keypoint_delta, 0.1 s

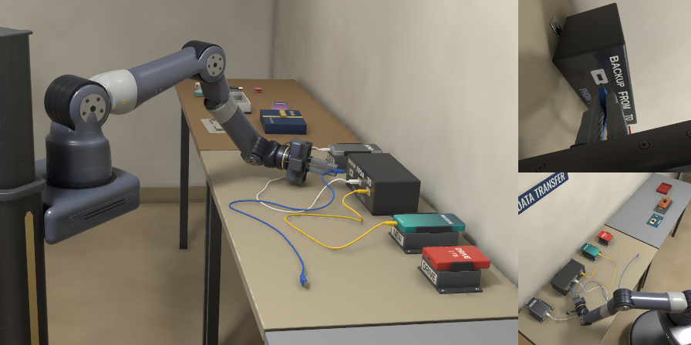R 228 639 1992, 94 10 -33, 12 -99 2, 8. Base. Camera 696, 1 31 95, 100 -5 0

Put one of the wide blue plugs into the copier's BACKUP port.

R502503501501492500499507500 B500500500
